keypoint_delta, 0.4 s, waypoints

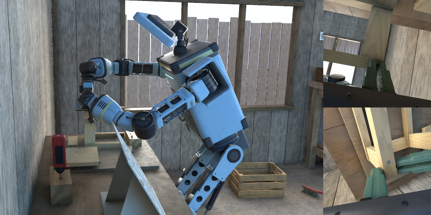R -369 434 2003, 5 94 -34, 14 -34 -93, 0. L -361 435 1947, -15 44 89, -99 -2 -16, 6. Base. Camera 1405, 0 21 98, 100 -2 0

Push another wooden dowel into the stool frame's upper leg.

R500500500499502504501499496 L500502500486500498514500502
